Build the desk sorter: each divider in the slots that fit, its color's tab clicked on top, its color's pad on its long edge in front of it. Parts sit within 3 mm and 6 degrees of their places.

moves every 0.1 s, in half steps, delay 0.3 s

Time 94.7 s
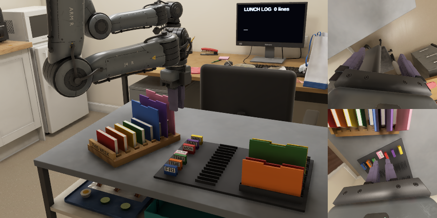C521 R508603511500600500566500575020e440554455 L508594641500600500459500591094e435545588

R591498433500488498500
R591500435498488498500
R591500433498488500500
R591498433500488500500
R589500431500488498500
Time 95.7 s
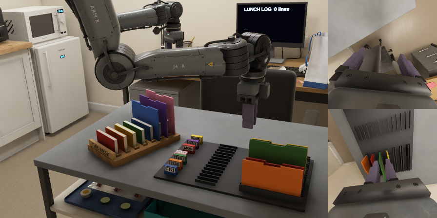C521 R556603474500600500547500588020e468553462 L508594641500600500459500591094e435545588

R513518486
R504512496500500500500
hold
hold
hold
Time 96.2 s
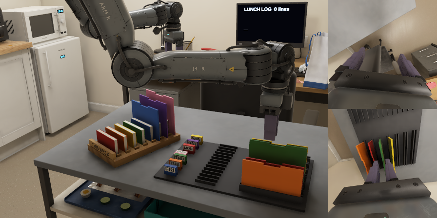C521 R566607465500600500544500590020e479551456 L508594641500600500459500591094e435545588

hold
hold
R504508498
R510518496
R512530494
R512536494500500500480
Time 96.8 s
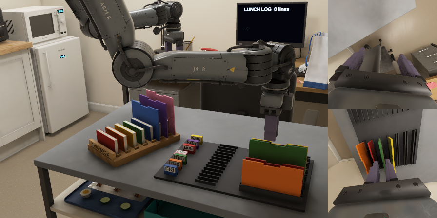C521 R567608465500600500544500590020e480551455 L508594641500600500459500591094e435545588

R506532496e515494479
R502522498
hold
R498504500
hold
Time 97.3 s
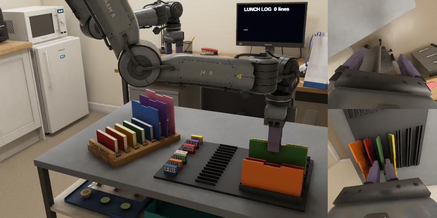C521 R569616464500600500544500590020e484549451 L508594641500600500459500591094e435545588

hold
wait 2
R500488500
R500476502
R494468506
R484466511
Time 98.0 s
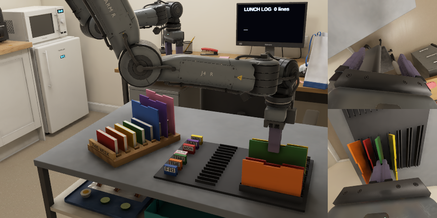C521 R569616464500600500544500590004e484549450 L508594641500600500459500591094e435545588

R463472527500502500500
R442480542500506500500
R426482551500508500500
R416482557500510500500
R412480557500510500500
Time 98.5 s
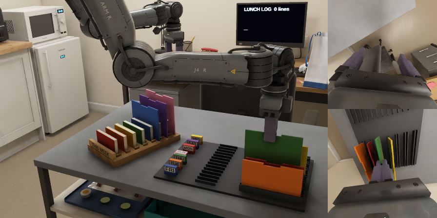C521 R565609467500600500545500589004e479551455 L508594641500600500459500591094e435545588

R412480557500510502500
R412480557500512502500e427502517
R410480557500512500500e428500509
R410480555500510500500
R410480551500510502500
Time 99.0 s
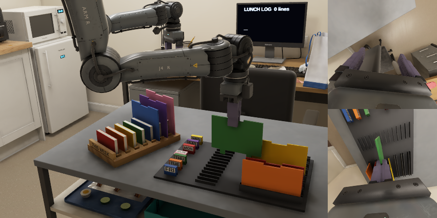C521 R542603482500600500553500585004e457554462 L508594641500600500459500591094e435545588

R410480553502512502500
R410480555500512500500
R412482557500510500500
R414482559500510500500e467494481
R416484561500512502500e477496483
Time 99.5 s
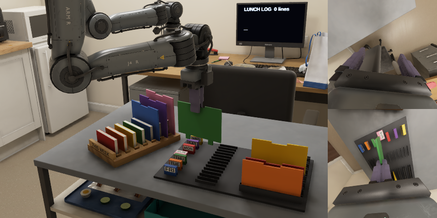C521 R517598497500600500562500579004e438554461 L508594641500600500459500591094e435545588

R415486565500512502500e491498482
R419490569502510500500e503500484
R421494571502510500500e510502492
R425500571500510502500e520504503
R433504570500510502500e526506511
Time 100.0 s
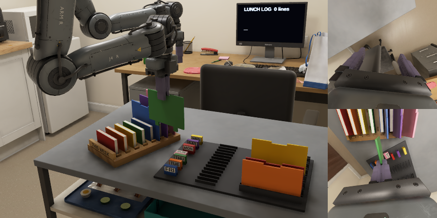C521 R493593514500600499570500571004e431553454 L508594641500600500459500591094e435545588

R446512560500506500500e525506515
R460518547500504500500
R477520529
R491518514
R498510504
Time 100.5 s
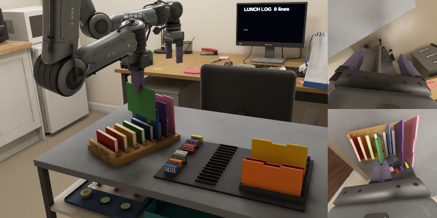C521 R473593532500600500576500565004e436554454 L508594641500600500459500591094e435545588

R500502500
R500500500
hold
hold
hold
hold
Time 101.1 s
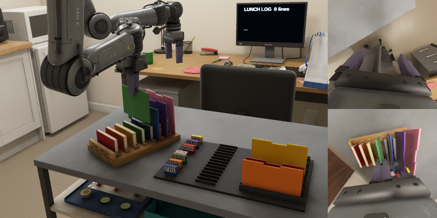C521 R470597536500600500577501564004e439554455 L508594641500600500459500591094e435545588

R500512500
R500526500
R502544500
R500558500
R500554500
R500540500
R500528500502500500500
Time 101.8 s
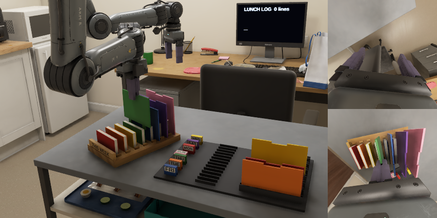C521 R470602536500600500577501564004e442555453 L508594641500600500459500591094e435545588

R500520500
R500518500
R500518500
R500514500
R500508500
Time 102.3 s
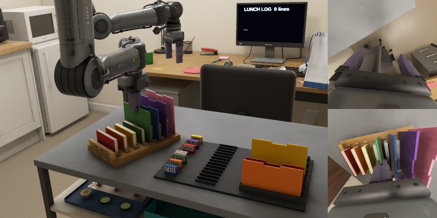C521 R470613536500600500577500564004e448555451 L508594641500600500459500591094e435545588

hold
hold
hold
R500500500500500500516
hold
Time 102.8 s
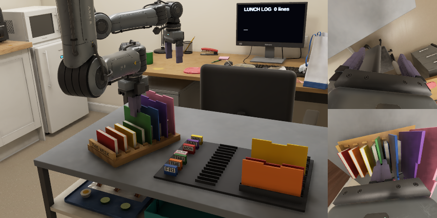C521 R470616536500600500577500564004e450555450 L508594641500600500459500591094e435545588

hold
hold
hold
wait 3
R500490500
R500478498
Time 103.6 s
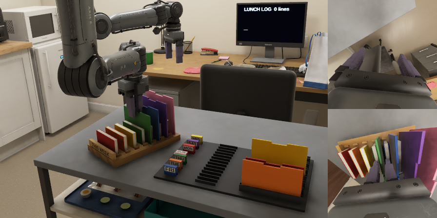C521 R470616536500600500577500564020e450555450 L508594641500600500459500591094e435545588

R502466496
R510458488
R525464473500496500500
R540476453500494500500
R555486434498492500500
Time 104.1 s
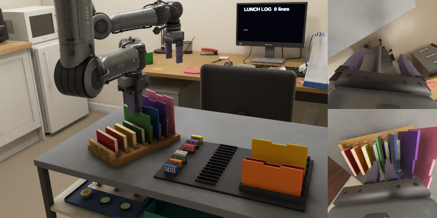C521 R470612536500600500577500564020e447555450 L508594641500600500459500591094e435545588

R563492424498490500500
R569496423500488498500
R573498427500488498500
R582498437500490500500
R590498447500490500500
